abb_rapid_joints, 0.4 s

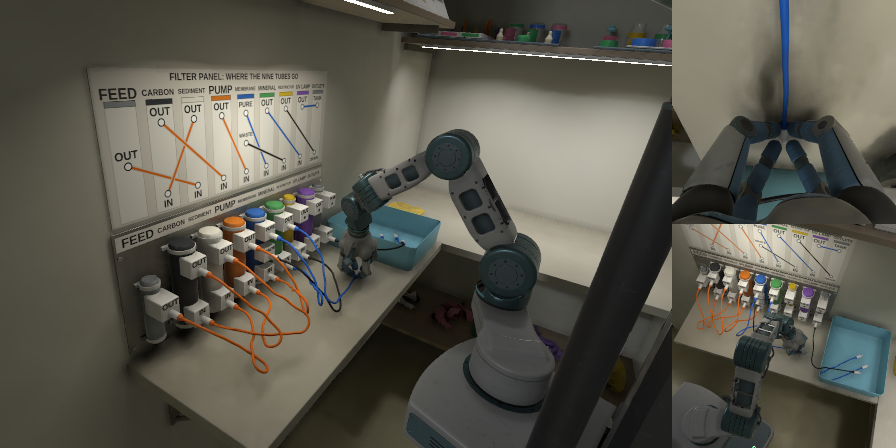R joints 55 -71 31 105 24 37 17, 575 -135 874, 16 -30 -94, 94 -26 24, 16, tips 0 -18 158, 19 0 158, 0 17 157, -18 0 157. Torso joints 580. Base. Camera -102 664 1472, 64 -65 -40, -68 -72 8
MoveAbsJ [55.2,-71.5,31.1,105.2,24.3,37.0,17.4], vmax, fine, tool0;
g_MoveTo 16.2;
Set_thumb [0.0,-18.2,158.1];
Set_index [19.3,0.0,158.3];
Set_middle [0.0,17.0,157.3];
Set_ring [-17.6,0.0,157.2];
Set_torso [579.5];
Set_base [0.0,0.0,0.0];

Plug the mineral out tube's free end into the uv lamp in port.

MoveAbsJ [55.2,-71.4,31.2,105.2,24.3,36.9,17.5], vmax, fine, tool0;
g_MoveTo 0.0;
Set_thumb [0.0,17.1,130.9];
Set_index [-30.2,0.0,113.1];
Set_middle [0.0,-29.2,115.6];
Set_ring [29.5,0.0,115.8];
